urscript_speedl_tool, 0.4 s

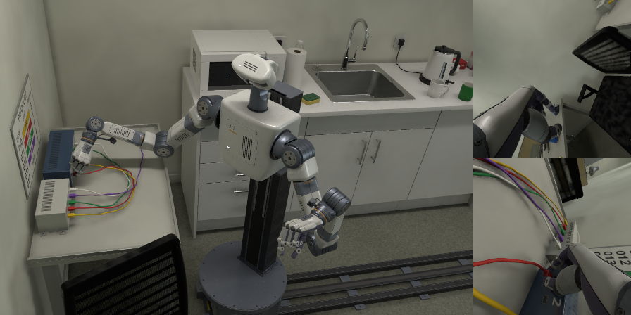R -597 1243 1578, -50 86 -13, 23 -2 -97, 2, tips 17 35 125, 18 59 126, 7 45 62, -10 43 56, -22 42 51. L 245 1027 972, -23 79 -57, 91 39 16, 15, tips 15 -26 124, 15 -69 125, 6 -44 74, -10 -41 66, -22 -39 59. Base. Camera 1303, 5 57 82, 100 -8 0

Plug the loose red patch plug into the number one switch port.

speedl(in_tool([-0.002, -0.002, 0.002, 0.03, -0.01, 0.01]), a=5) # right
rq_move(232) # right
set_thumb([-0.010, -0.062, 0.018]) # right
set_index([-0.006, 0.063, 0.021]) # right
set_middle([0.000, 0.000, 0.000]) # right
set_ring([0.000, 0.000, 0.000]) # right
set_little([0.000, 0.000, 0.000]) # right
speedl(in_tool([0.000, 0.000, 0.000, 0.00, 0.00, 0.00]), a=5) # left
rq_move(214) # left
set_thumb([0.000, 0.000, 0.000]) # left
set_index([0.000, 0.000, 0.000]) # left
set_middle([0.000, 0.000, 0.000]) # left
set_ring([0.000, 0.000, 0.000]) # left
set_little([0.000, 0.000, 0.000]) # left
set_base([0.000, 0.000, 0.000])
